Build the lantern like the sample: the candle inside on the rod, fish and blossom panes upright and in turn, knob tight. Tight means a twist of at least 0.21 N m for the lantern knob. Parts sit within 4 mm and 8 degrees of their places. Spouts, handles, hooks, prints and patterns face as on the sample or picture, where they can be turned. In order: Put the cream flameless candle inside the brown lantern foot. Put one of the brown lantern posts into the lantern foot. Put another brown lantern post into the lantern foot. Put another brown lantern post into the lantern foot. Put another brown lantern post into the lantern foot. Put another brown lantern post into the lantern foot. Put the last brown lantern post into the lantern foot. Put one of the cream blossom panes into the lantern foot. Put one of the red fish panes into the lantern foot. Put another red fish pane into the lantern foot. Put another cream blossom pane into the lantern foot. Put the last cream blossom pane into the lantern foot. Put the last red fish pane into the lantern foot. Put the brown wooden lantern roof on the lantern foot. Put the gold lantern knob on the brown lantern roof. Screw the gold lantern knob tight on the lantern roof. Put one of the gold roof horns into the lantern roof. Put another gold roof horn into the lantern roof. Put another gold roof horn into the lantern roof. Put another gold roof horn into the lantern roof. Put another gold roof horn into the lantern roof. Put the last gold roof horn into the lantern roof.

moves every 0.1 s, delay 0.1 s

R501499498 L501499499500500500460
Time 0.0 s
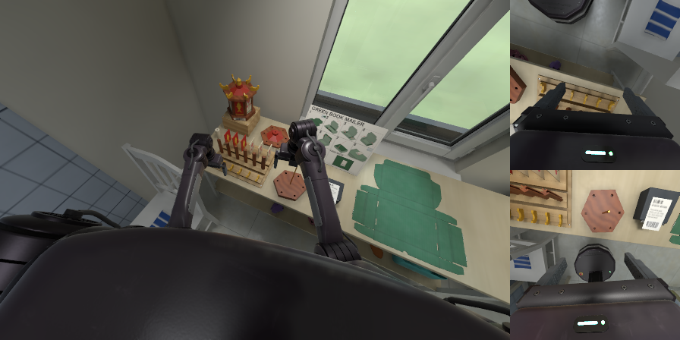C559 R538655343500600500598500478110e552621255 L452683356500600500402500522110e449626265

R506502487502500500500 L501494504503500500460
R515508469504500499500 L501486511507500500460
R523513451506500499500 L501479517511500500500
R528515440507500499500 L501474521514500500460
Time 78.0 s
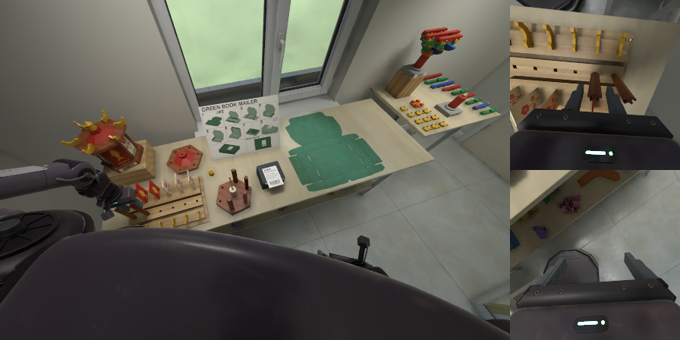C559 R576677264507594533597500478110e552595164 L375680311500600500405500470040e375552264

hold
hold
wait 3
L501489499
L501480499
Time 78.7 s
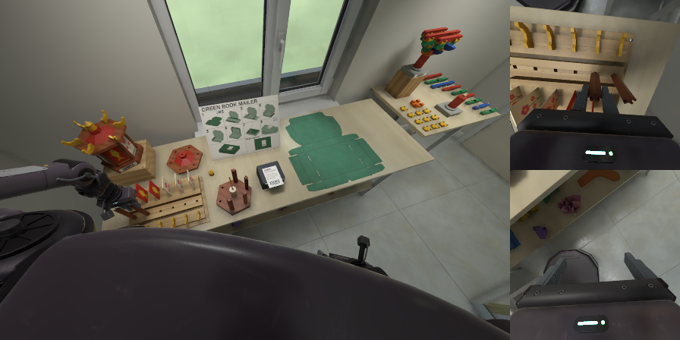C559 R576677264507594533597500478110e552595164 L375680311500600500405500470024e375552264

L501479500501501500500
L504483501500503500500
L510488503500508500500
L517491506500514500500
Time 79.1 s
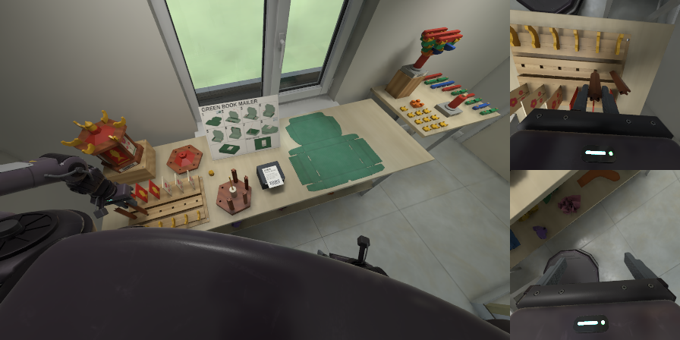C559 R576677264507594533597500478110e552595164 L375672311500600500404500472024e374549259

L526493510500521500500
L534494513500526500500
L537496514500529501500
L538497515500530500500
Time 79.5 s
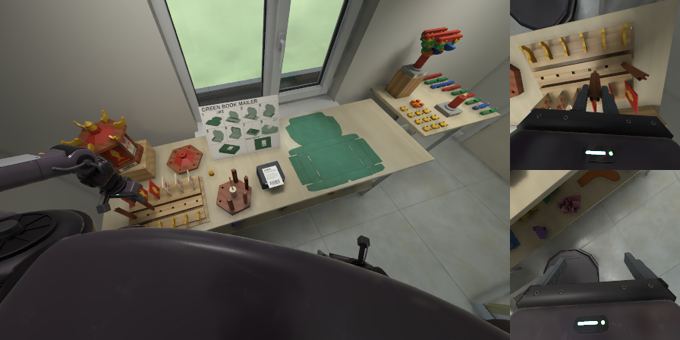C559 R576677264507594533597500478110e552595164 L386669315500600500400500502024e374550261

L538497514500530500500
L538497514500530500500
L538498514500531500500
L538498515500531500500
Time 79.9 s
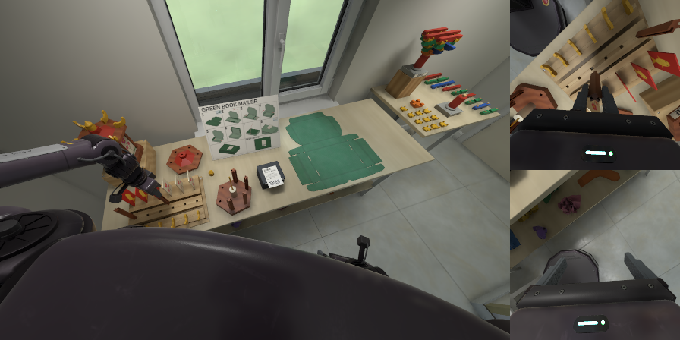C559 R576677264507594533597500478110e552595164 L402668322500600500411500546024e376554269

L537498515500530500500
L537498514500530500500
L538498514500530500500e512509527
L538498514500530500500
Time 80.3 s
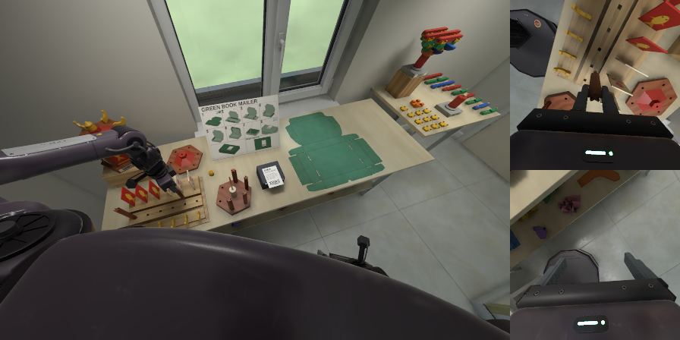C559 R576677264507594533597500478110e551595163 L418668329500600499442501582024e379560279

L537497515501530500500
L537498513500530500500
L538498514500530500500
L538499514501530500500
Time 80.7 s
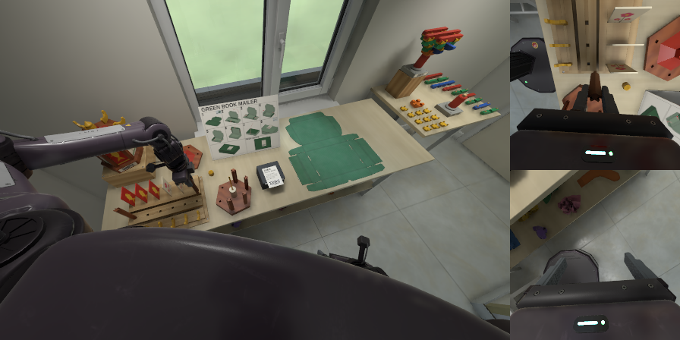C559 R575677263507594533597500478110e551595163 L435667335500600499485501599024e386564291

L538500514501531501500
L537501514501530501500
L533502512500527500500
L527503510500522500500
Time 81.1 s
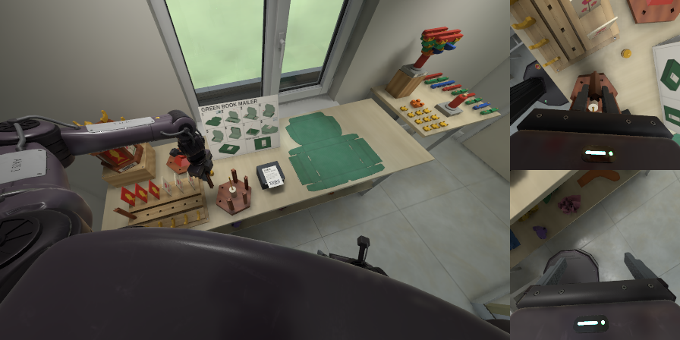C559 R575677263507594533597500478110e551594163 L449667341499600500526500597024e397568303

L519505507500515500500
L511507503501509500500
L505511500e506501504
L501513500500501500500
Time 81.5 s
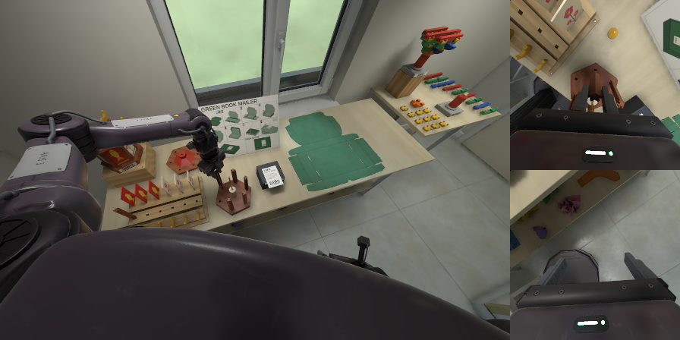C559 R575677263507594533597500478110e551594163 L459669345499600500553501585024e404571308

L500508500
hold
hold
hold
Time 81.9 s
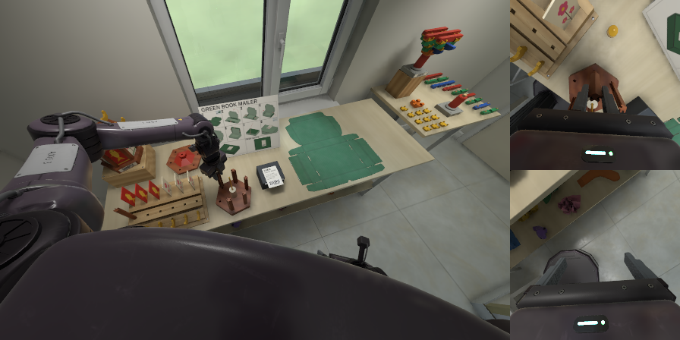C559 R575677263507594533597500478110e551594163 L460674346499600500555500584024e406571309

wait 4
L500500499
L500500499500501499500
L500501499
L500501499
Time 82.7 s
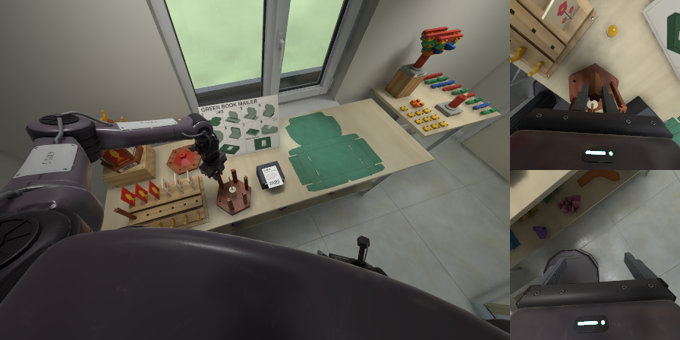C559 R575677263507594533597500478110e551594163 L460674346500600500556500583024e406571309

L500502498
L500503498
L500504499
L501505499
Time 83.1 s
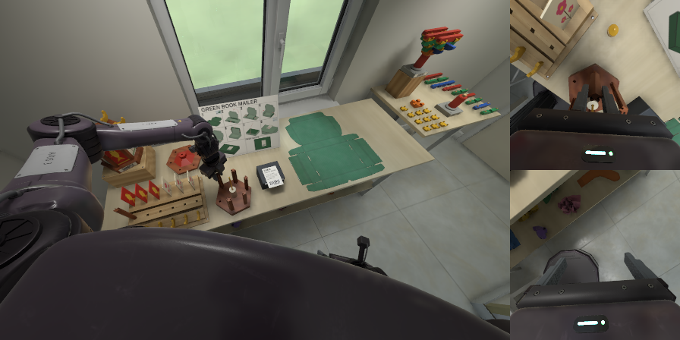C559 R575677263507594533597500478110e551594163 L460675346500600500556500583024e406572309

L501505499
L500506499
L500507499
L500507499
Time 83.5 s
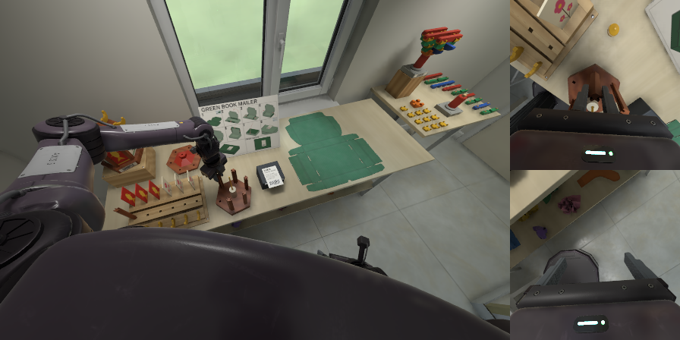C559 R575677263507594533597500478110e551594163 L460677346500600500556500583024e406573310

L500507499
L500508499
L500508499
L500508499
